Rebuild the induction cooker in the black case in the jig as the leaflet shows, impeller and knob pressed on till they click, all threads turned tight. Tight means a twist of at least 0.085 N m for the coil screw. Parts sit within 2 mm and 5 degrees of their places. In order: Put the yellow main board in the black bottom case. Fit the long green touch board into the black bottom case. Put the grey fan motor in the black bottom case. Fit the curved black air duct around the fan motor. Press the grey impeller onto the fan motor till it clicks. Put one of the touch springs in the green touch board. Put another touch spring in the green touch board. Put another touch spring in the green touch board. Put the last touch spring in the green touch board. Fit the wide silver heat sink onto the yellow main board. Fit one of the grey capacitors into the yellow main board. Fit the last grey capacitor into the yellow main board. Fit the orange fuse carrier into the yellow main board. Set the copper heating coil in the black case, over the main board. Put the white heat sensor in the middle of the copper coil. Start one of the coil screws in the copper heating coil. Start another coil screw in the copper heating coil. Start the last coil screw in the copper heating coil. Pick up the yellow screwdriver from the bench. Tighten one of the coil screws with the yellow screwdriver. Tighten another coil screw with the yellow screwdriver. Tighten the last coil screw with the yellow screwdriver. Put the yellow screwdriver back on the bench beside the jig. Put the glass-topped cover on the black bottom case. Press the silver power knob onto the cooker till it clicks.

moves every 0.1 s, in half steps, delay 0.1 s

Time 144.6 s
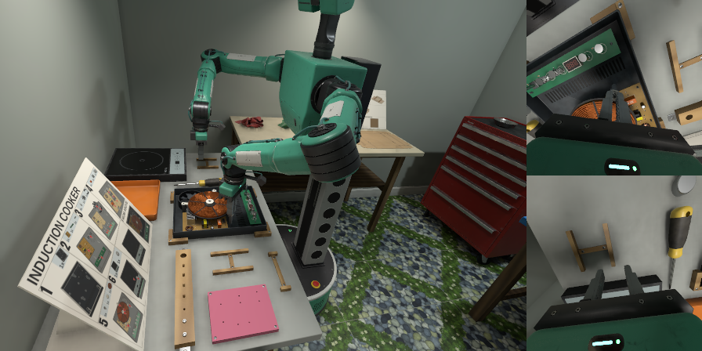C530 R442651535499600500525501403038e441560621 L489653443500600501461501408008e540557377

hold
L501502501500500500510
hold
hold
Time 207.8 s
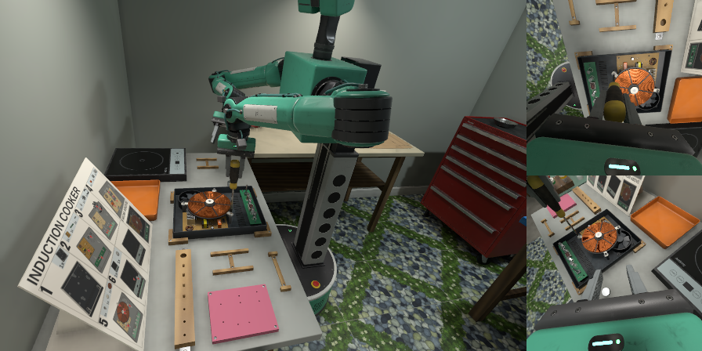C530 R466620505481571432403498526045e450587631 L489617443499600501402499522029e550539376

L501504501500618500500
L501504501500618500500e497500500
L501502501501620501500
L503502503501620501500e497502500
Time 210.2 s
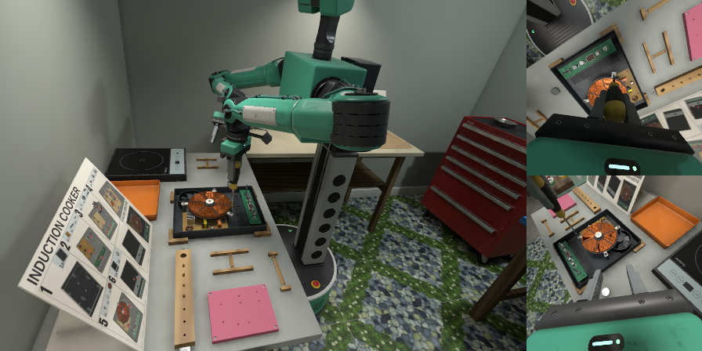C530 R466620505481571432403498526045e450587631 L489618443500600499459499409029e549539376

hold
L501496501
L501490501503492500500
L504490501500450500500e500494500
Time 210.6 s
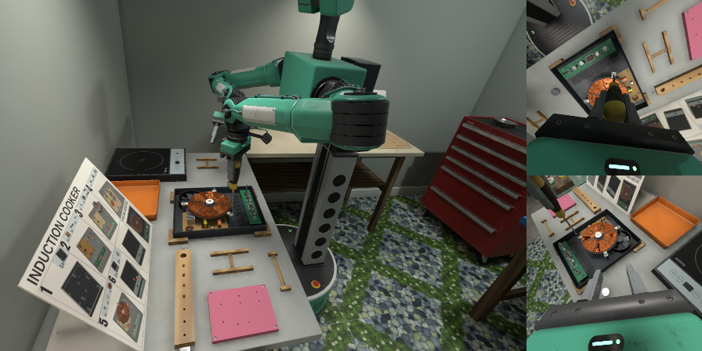C530 R466620505481571432403498526045e450587631 L489617443500600499460500408029e549539376

L504494501500406500500e497490503
L501498501500386500500
L501498501500382500500
L501498501500382500500e496496501
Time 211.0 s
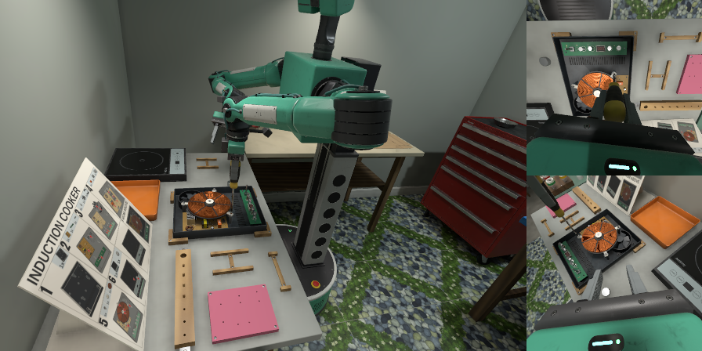C530 R466620505481571432403498526045e450587631 L489617443501600500528500404029e549539376

L501498501499382499500
L503496503499384499500
L503498503500384500500e500498500
L504498501500382500500
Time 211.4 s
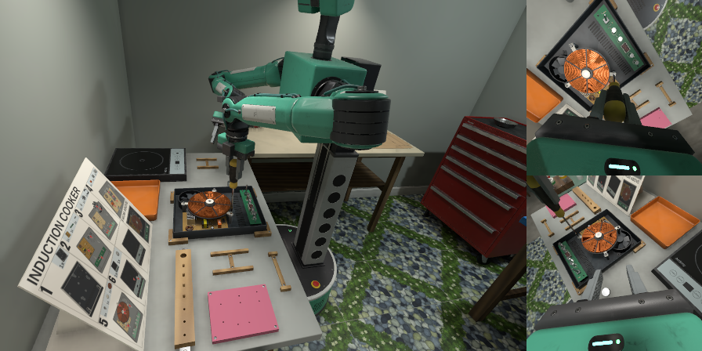C530 R466620505481571432403498526045e450587631 L489616443502600500593499462029e549538377

L504496501500384500500e499498501
L503498503500382500500
L501498501500382500500e499496501
L501498501500382500500
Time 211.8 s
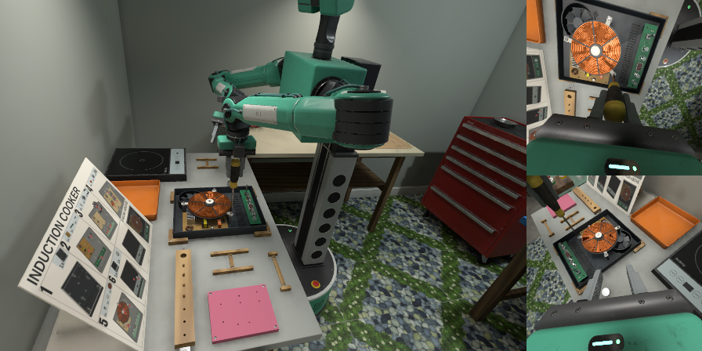C530 R466620505481571432403498526045e450587631 L490617443501600501587498549029e550538376

L501498504500384500500
L503498503501382499500e499498501
L503498503501382499500
L501498504500380500500e500512497
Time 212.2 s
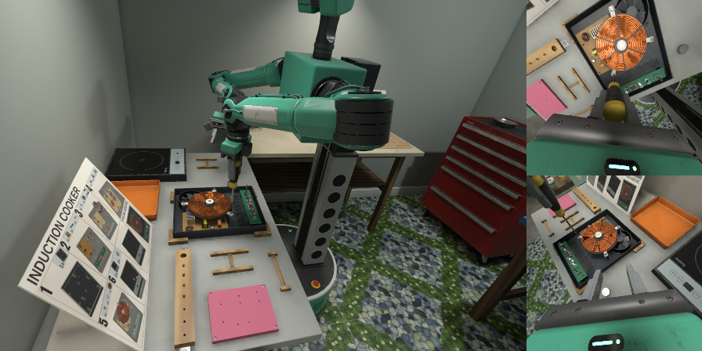C530 R466620505481571432403498526045e450587631 L489616443501600502517498599029e550538376

L501498504500382500500
L501498501500380500500
L501498501500380500500
L500496503500382500500e497496500
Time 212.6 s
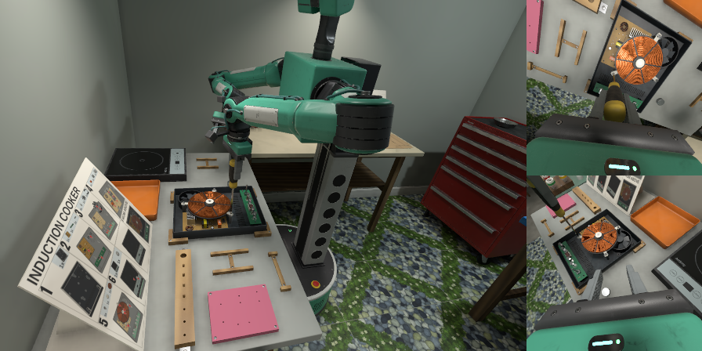C530 R466620505481571432403498526045e450587631 L489617443500600502433499574029e551541376

L500498503500392500500
L501504501500432500500
L501510501500484500500
L501506501500546500500
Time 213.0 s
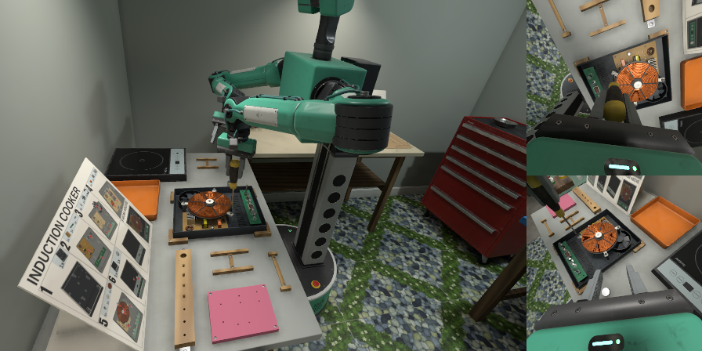C530 R466620505481571432403498526045e450587631 L489617443500600501402499520029e550540376

L503504503500594500500e499498499
L501504501501616501500
L501502501501620501500
L501502501501620501500e500500500
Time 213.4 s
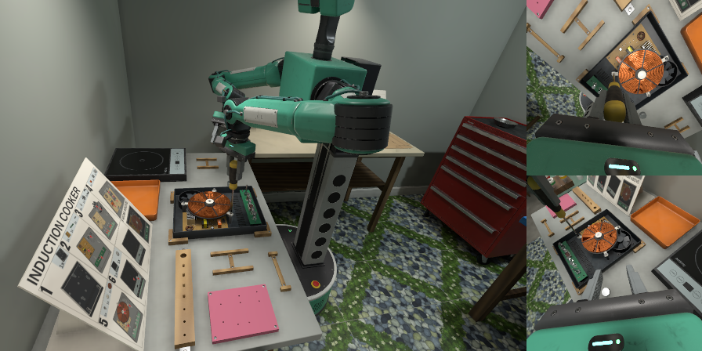C530 R466620505481571432403498526045e450587631 L489618443500600501437499578029e550541376

L501502501501620501500
L503502503500622503500
L503502503501620501500e496500501
L501502501501620501500
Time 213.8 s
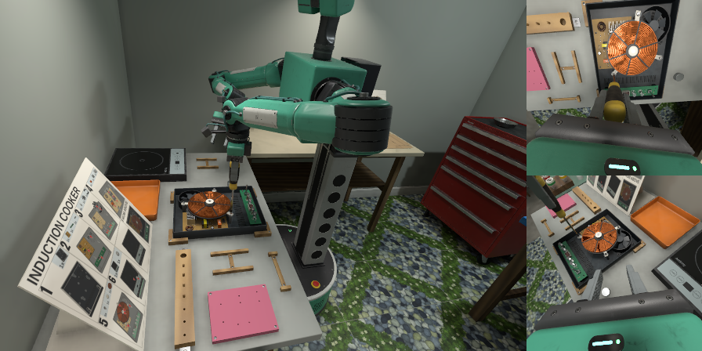C530 R466620505481571432403498526045e450587631 L490618443501600501522499597029e550541376

L500502503501618501500
L500502503501622501500e497500500
L500502503501622501500
L500502503501620501500e497498500
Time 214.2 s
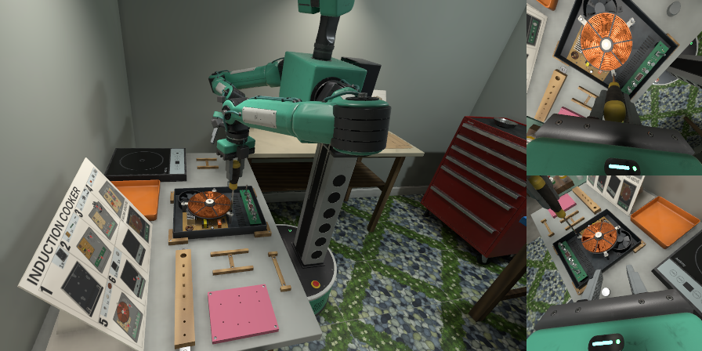C530 R466620505481571432403498526045e450587631 L489618443502600501590498544029e549541376

L500502503501620501500
L501502504501620501500
L501502504501620501500e496500501
L500502503503620500500
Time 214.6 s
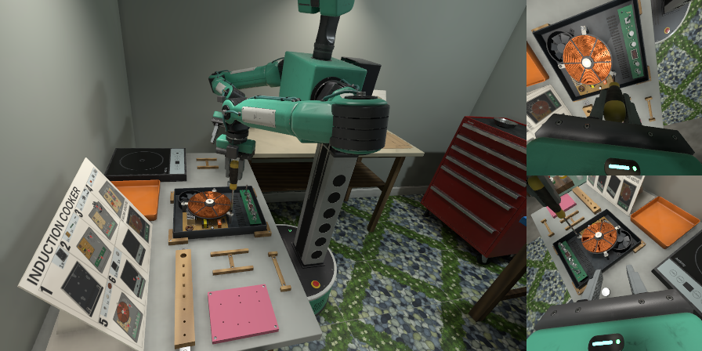C530 R466620505481571432403498526045e450587631 L489618443501600499590498457029e549540376

L501502504503620500500
L501502504501618501500e499502501
L501502504501618501500
L501502504500618500500e497500500
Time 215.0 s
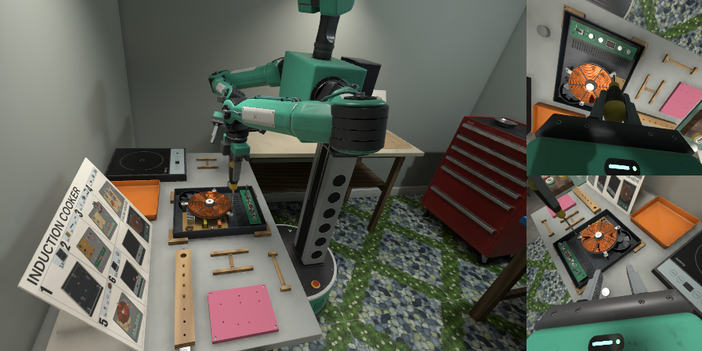C530 R466620505481571432403498526045e450587631 L489618443501600499522499402029e548541376

L503502503500610500500
L503502503501572501500
hold
hold
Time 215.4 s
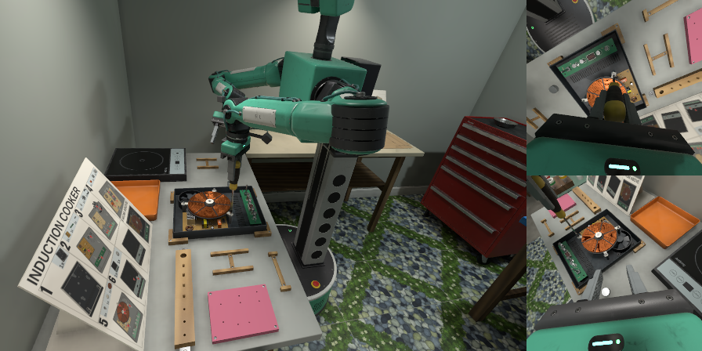C530 R466620505481571432403498526045e450587631 L489618443500600499459499409029e549541376

hold
L501496501
L501490501501492499500
L501490501501452499500e497490503
L503494503500406500500e493490504
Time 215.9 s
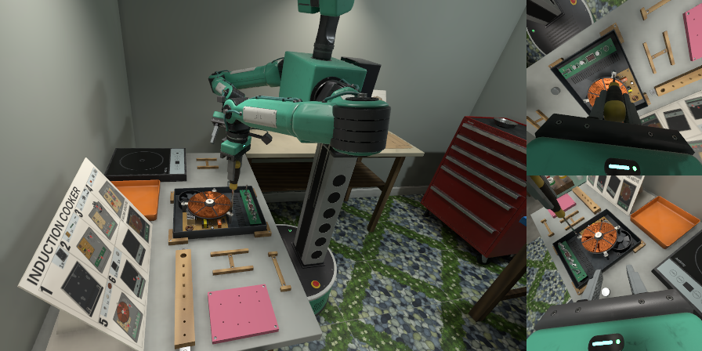C530 R466620505481571432403498526045e450587631 L489617443500600500466500406029e549540376

L503498503499386499500
L501498501499382499500
L501498501500382500500e494500503
L503498500500382500500
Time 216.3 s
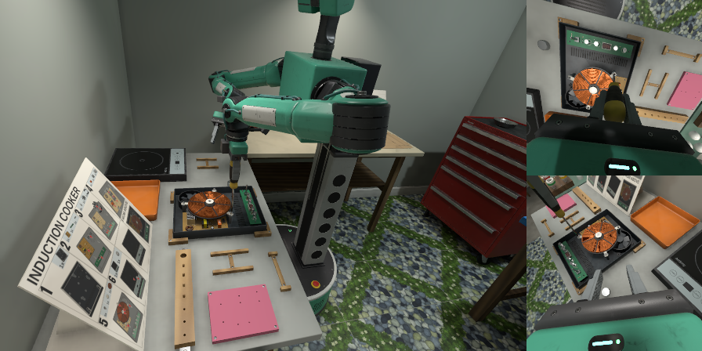C530 R466620505481571432403498526045e450587631 L489617443501600500549499413029e549540376

L504498501500384500500e497498503
L503498503499384499500
L503496503499384499500e496496501
L503498503500382500500
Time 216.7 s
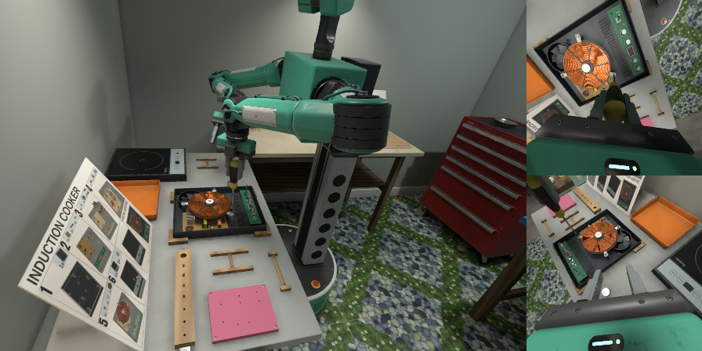C530 R466620505481571432403498526045e450587631 L489617443502600500599498483029e549540376

L503498503500382500500e500498500
L501498501500382500500
L501498501500382500500e500498500
L503498503500380500500
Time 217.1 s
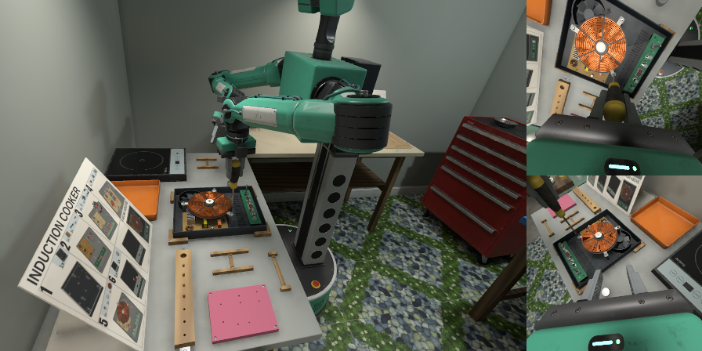C530 R466620505481571432403498526045e450587631 L489617443501600501574498567029e550540376

L503496503500384500500e499498501
L503498503500382500500
L500498503500384500500e496498501
L500498503500384500500
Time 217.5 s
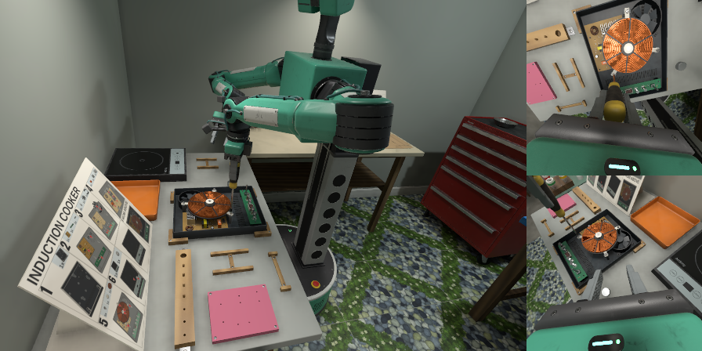C530 R466620505481571432403498526045e450587631 L490617443500600502494498600029e550540376

L500496503500382500500e496496501
L503498503500382500500
L501498501500382500500e494498503
L501500501500392500500
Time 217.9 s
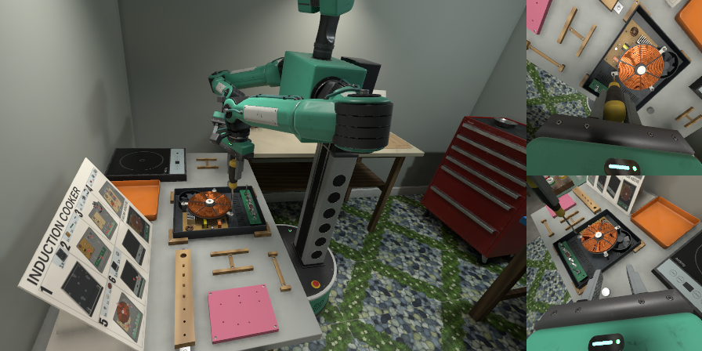C530 R466620505481571432403498526045e450587631 L489617443500600501418499558029e550540376

L500504503501430501500
L503508503501484501500
L503506503500546500500e496494501
L501504501500594500500
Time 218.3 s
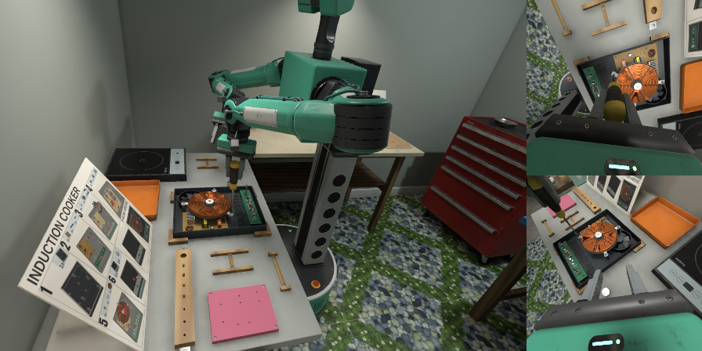C530 R466620505481571432403498526045e450587631 L489618443499600501403499526029e550540376

L501502501500616500500
L501502501501618501500e501502499
L501502501501622501500
L501502501501620501500
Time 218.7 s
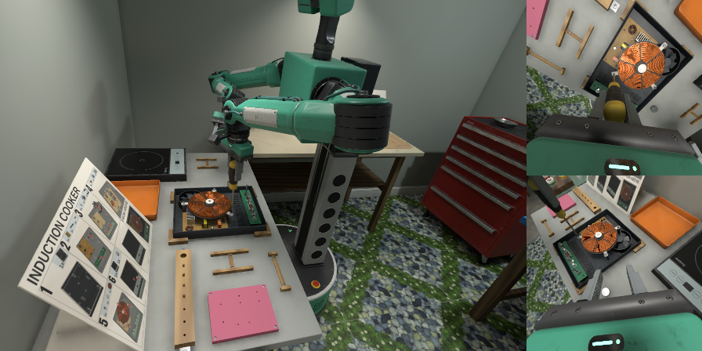C530 R466620505481571432403498526045e450587631 L490618443500600502456499590029e550540376

L501502501501618501500e496502501
L501502501501618501500
L501502501501620501500e496500501
L501504501501620501500
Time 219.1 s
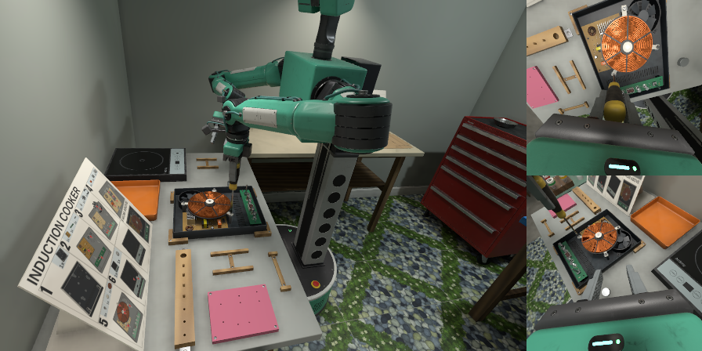C530 R466620505481571432403498526045e450587631 L490618443501600501543498590029e550540376

L500504503501620501500e496498501
L500504503501620501500
L501502504501618501500
L501502504501620501500e499500499
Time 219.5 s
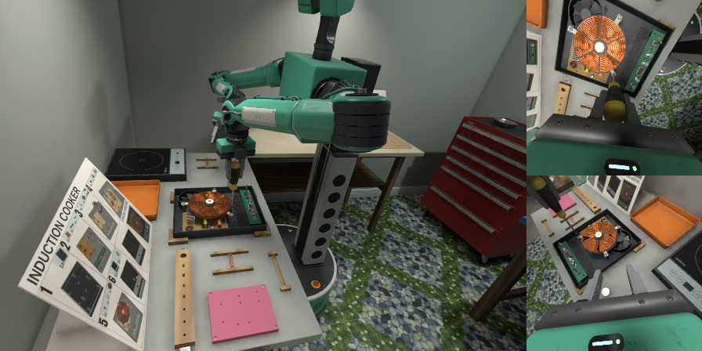C530 R466620505481571432403498526045e450587631 L489618443502600500597498522029e549540376

L500502503503618500500
L500502503503620500500
L503502503501620501500e500502500
L503502503501620501500
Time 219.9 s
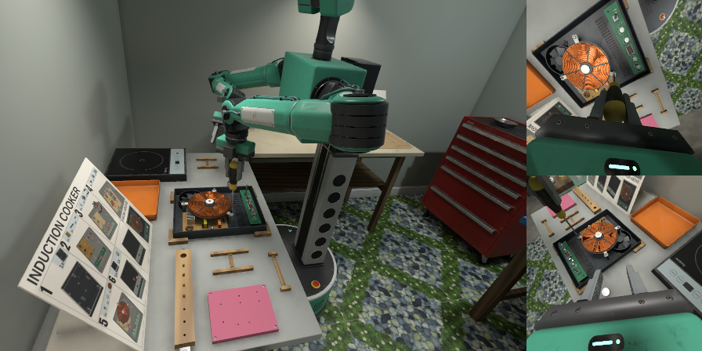C530 R466620505481571432403498526045e450587631 L489618443502600499578498438029e548540376

L501502504501618501500e496502501
L501502504503620500500
L503502503501620499500e499498501
L503502503500612500500
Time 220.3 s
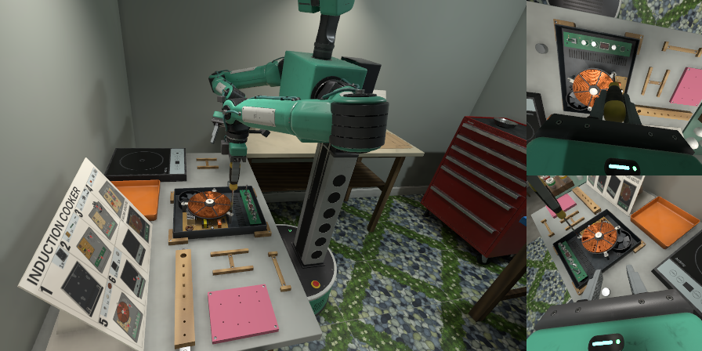C530 R466620505481571432403498526045e450587631 L489618443500600499500499400029e548540376

L503502503500570500500
L503502503500526500500
hold
hold
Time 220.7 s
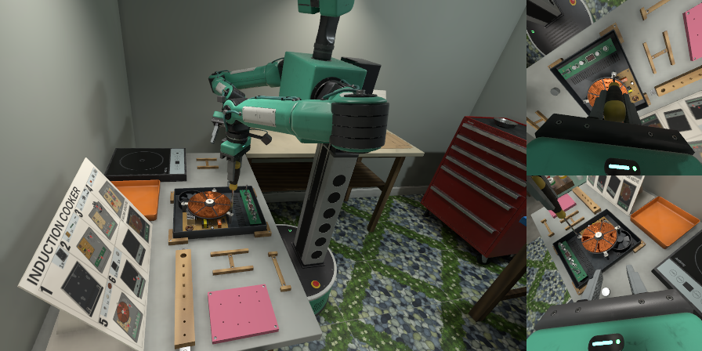C530 R466620505481571432403498526045e450587631 L489618443500600499459499409029e548540376

L501496501
L501490501503492500500
L501490501501450501500
L504494501500406500500e493496504
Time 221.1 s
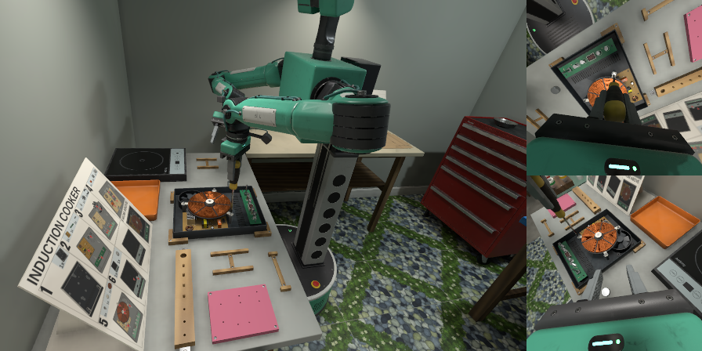C530 R466620505481571432403498526045e450587631 L489617443500600500474500403029e549540376

L504498501499386499500
L501498501499382499500e493494501
L501498501500384500500
L501496501500384500500e500496500
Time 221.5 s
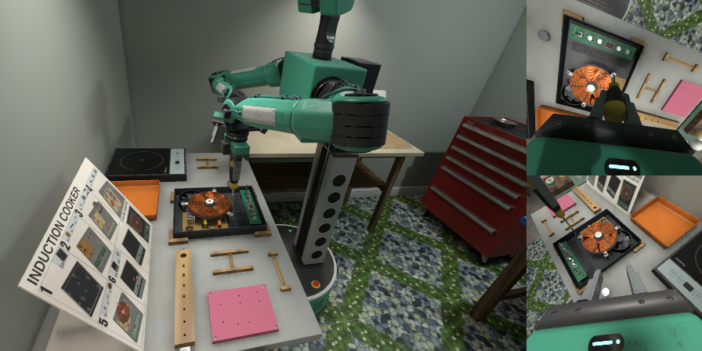C530 R466620505481571432403498526045e450587631 L489617443501600500558499419029e549540376

L503498500500382500500
L501498501499384499500
L503498503499382499500e493498501
L503498503500384500500
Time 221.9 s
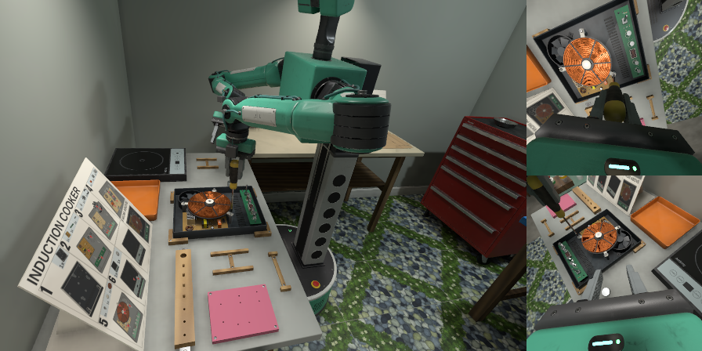C530 R466620505481571432403498526045e450587631 L489617443502600500600498495029e549540376

L503498503500382500500e500496500
L504498501500380500500
L503496503500382500500e499498501
L503498503500382500500
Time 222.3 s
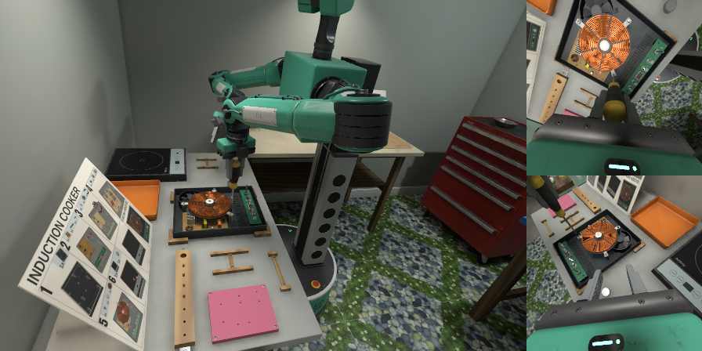C530 R466620505481571432403498526045e450587631 L490617443501600501566498575029e550539376

L500498503500382500500e500494500
L501498504500384500500
L501498504500382500500
L503498503500382500500e496500501
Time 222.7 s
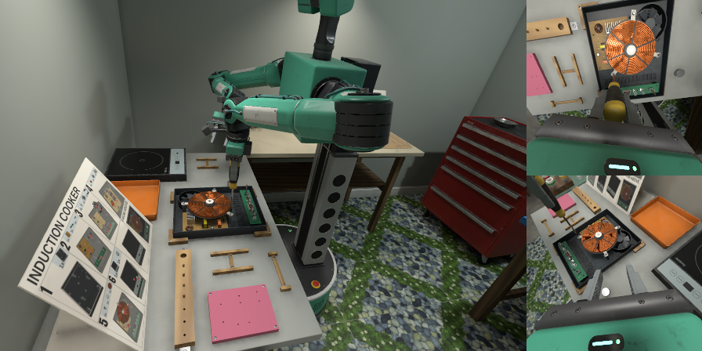C530 R466620505481571432403498526045e450587631 L489617443500600501482499598029e550539376

L501498501500384500500
L500498503500382500500e496496501
L500498503500382500500
L501498501500390500500e494498503
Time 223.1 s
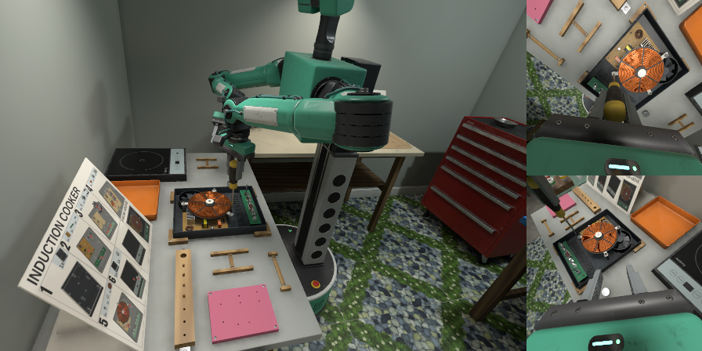C530 R466620505481571432403498526045e450587631 L489617443500600501412500548029e550539376

L501504501501432501500
L501508501501484501500
L503506503500546500500
L503504503500594500500e496500501
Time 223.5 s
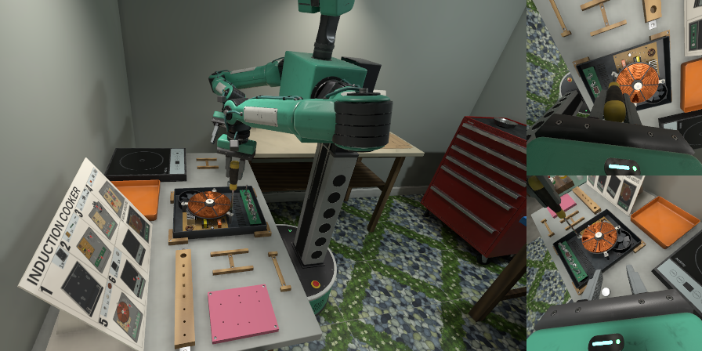C530 R466620505481571432403498526045e450587631 L489618443500600501406499535029e549539376

L501504501500614500500
L501502501501620501500
L503502500501620501500e499502501
L501502501501620501500
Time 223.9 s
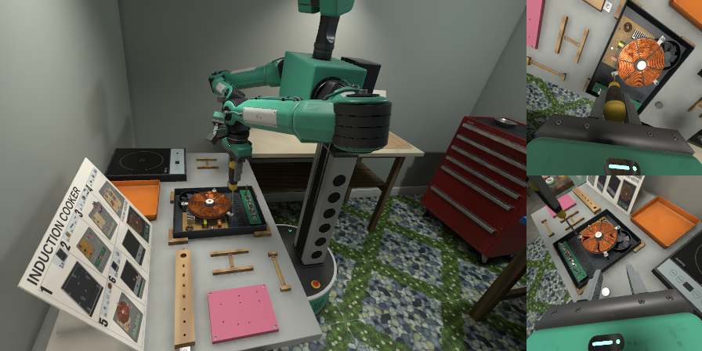C530 R466620505481571432403498526045e450587631 L490618443501600502467499594029e550539376

L501502501501620501500e494502503
L501502501501620501500
L501502501501620501500e494502503
L501504501501618501500
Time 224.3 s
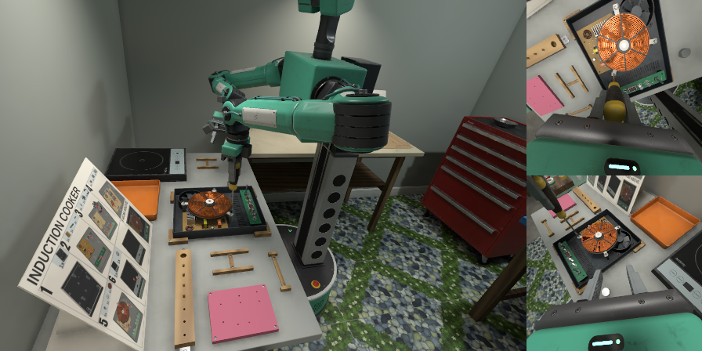C530 R466620505481571432403498526045e450587631 L490618443502600501553498585029e549539376

L500504503501620501500e494496503
L500502503501620501500
L500502503501620501500
L500504503501620501500e499500499
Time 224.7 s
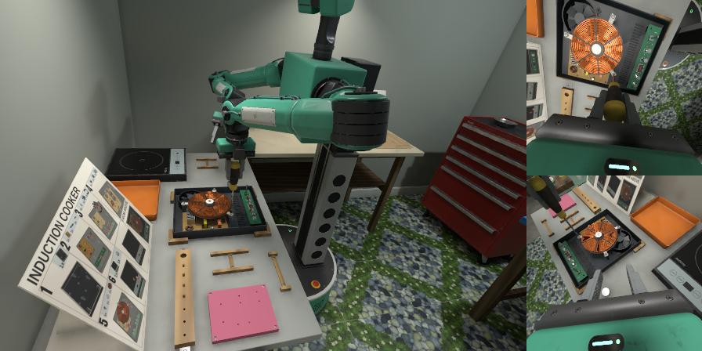C530 R466620505481571432403498526045e450587631 L489618443502600500599498512029e549539376

L503502503501620501500
L501502504501618501500
L500502503503620500500e497502500
L500502503503620500500
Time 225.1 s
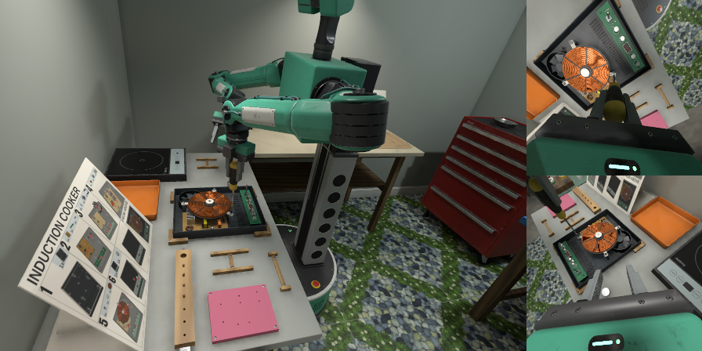C530 R466620505481571432403498526045e450587631 L489618443501600499570498429029e548539377

L503502503501618501500
L503502503501620501500e497502503
L501502504500622500500
L501502504500610500500
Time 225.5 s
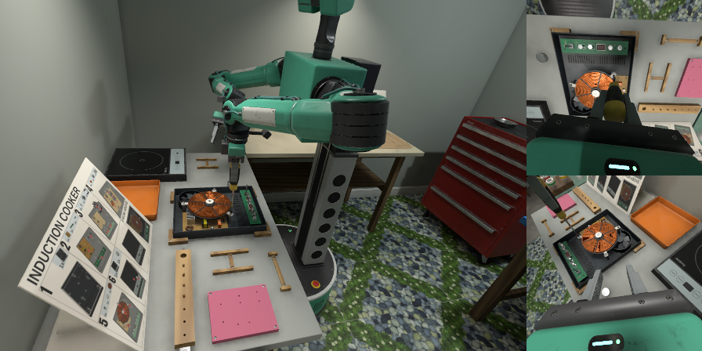C530 R466620505481571432403498526045e450587631 L489618443500600499488499401029e548539376

L503502503501568499500
L501502501503526500500
Le497496503
L503502503
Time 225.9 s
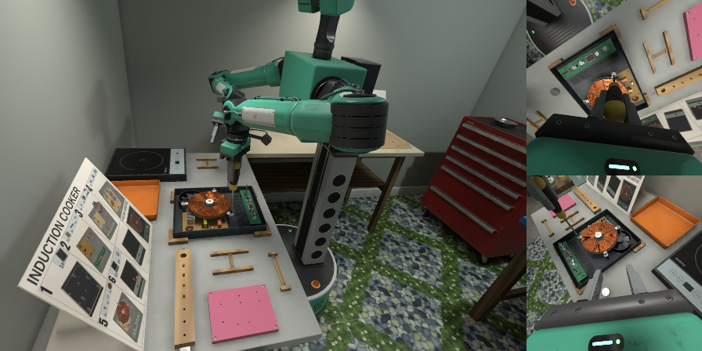C530 R466620505481571432403498526045e450587631 L489618443500600500459500409029e548539376

hold
hold
L503496503
L503490503500492500500
L501490501500450500500
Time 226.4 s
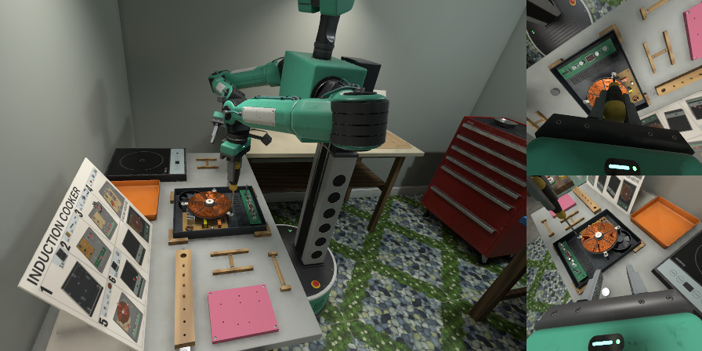C530 R466620505481571432403498526045e450587631 L489618443500600500460500408029e549539376

L501494501500406500500e500496500
L503498500500386500500
L501498501500382500500e496498501
L501498501500382500500
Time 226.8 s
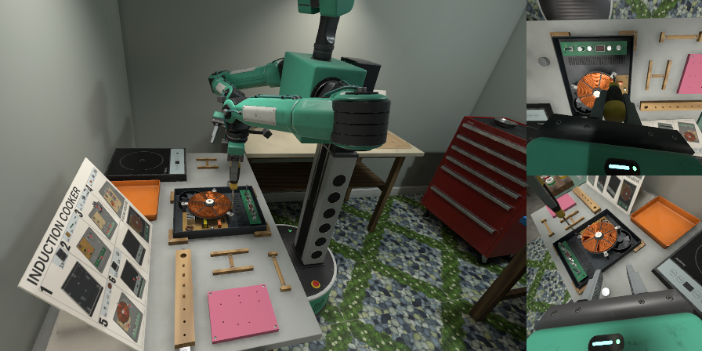C530 R466620505481571432403498526045e450587631 L489617443501600500528500404029e549539376

L503498503500384500500e496496501
L504498501500384500500
L501496501500384500500
L501498501500382500500e494498503
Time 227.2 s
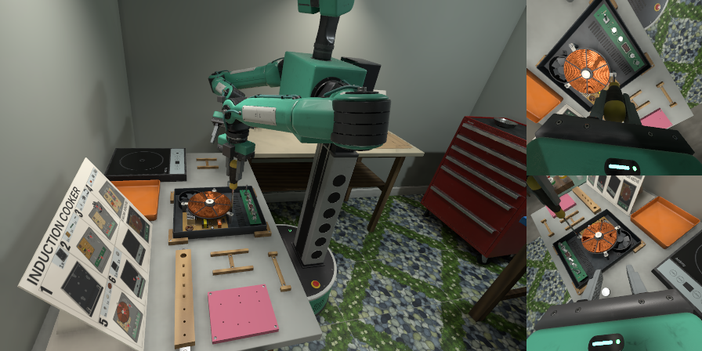C530 R466620505481571432403498526045e450587631 L489617443501600500592499462029e549539376

L503498503500382497500
L503498503501382499500e499496501
L503498503500382500500
L503496503500382500500
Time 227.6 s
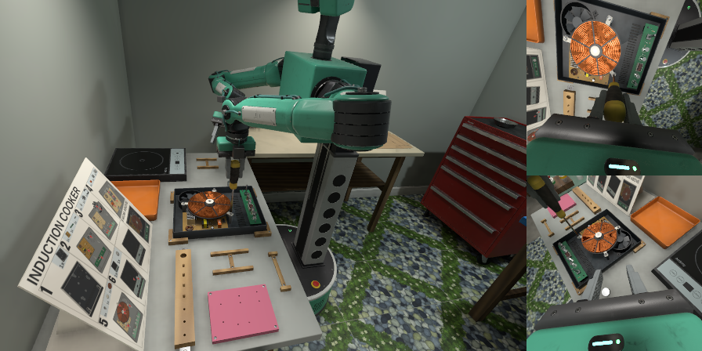C530 R466620505481571432403498526045e450587631 L489617443501600502587498548029e550539376

L503498503500382500500e499498501
L503498503500384500500
L503498503500384500500e499496501
L503498503501382499500
